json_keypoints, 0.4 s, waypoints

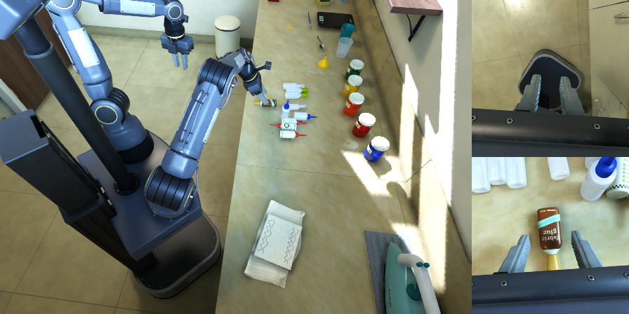R 643 27 891, 42 -32 -85, -61 -79 0, 56. L 379 253 1039, 0 -1 -100, 50 -87 1, 26. Camera -21 -589 1706, 36 44 -82, 79 -62 2
{"right": {"points": [592.3, 66.1, 992.8, 665.9, 57.2, 891.1, 619.6, -2.9, 891.2]}, "left": {"points": [378.8, 253.9, 1159.0, 390.4, 233.2, 1039.2, 367.7, 272.9, 1038.9]}}

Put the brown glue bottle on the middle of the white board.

{"right": {"points": [607.2, 55.8, 958.2, 680.8, 46.8, 856.5, 634.4, -13.3, 856.5]}, "left": {"points": [379.1, 253.6, 1159.0, 390.7, 233.2, 1039.1, 368.0, 272.8, 1038.9]}}
